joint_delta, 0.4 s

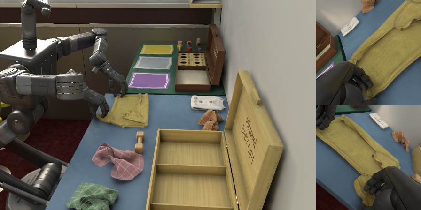R joints 110 26 -109 141 -131 87 -66, 360 -48 816, 0 0 -100, 99 12 0, 27, tips 15 26 124, 21 67 125, 4 68 125, -13 68 122, -28 70 110. L joints 100 58 -100 139 45 -75 81, 415 170 816, 0 0 -100, -99 12 0, 23, tips 15 -28 124, 21 -65 125, 4 -66 125, -13 -66 122, -27 -68 110. Torso joints 181. Base. Camera 767 -1340 1561, -8 88 -47, 100 8 -1

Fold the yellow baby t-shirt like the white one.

R497501496499495498500501t500500500i500501501m500500501r500500500l500500500 L495498498498495501501501t500500500i501498500m500500500r500500500l500501500 B500500500
